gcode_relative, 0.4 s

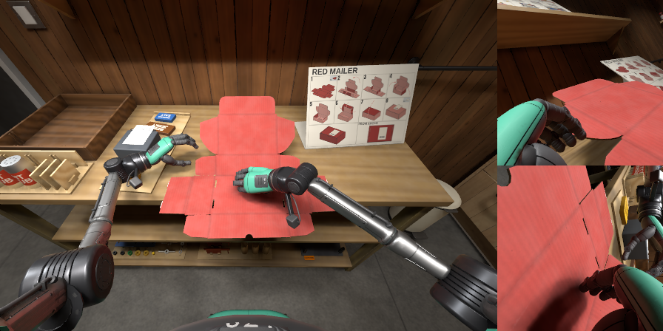R 487 -24 880, 59 -3 -81, 1 100 -3, 96, tips 15 -12 123, 21 101 125, 4 107 125, -12 107 122, -28 104 102. L 597 203 923, 36 -70 -61, -50 41 -76, 50, tips 15 -14 125, 21 -79 125, 4 -79 125, -12 -80 122, -28 -82 109. Base. Head 0 45. Camera 96 0 1402, 68 0 -73, 0 -100 0

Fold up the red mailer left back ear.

T1 G91 G1 X0.0 Y0.0 Z0.0 A0.0 B0.0 C0.0 S86.3
T2 G91 G1 X1.0 Y-9.0 Z-15.3 A13.0 B-21.8 C-7.8 S49.3
